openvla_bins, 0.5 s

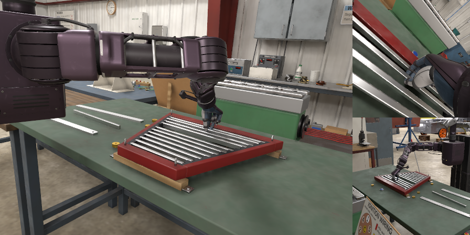R 121 42 928, -6 96 27, 59 -18 78, 7, tips 14 31 105, 20 50 105, 6 50 105, -8 36 47, -18 35 43. Base. Camera 335, 7 -96 -27

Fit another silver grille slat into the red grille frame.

128 128 128 128 128 128 54 127 113 132 129 136 130 129 137 131 128 128 128 128 128 128 128 128 128
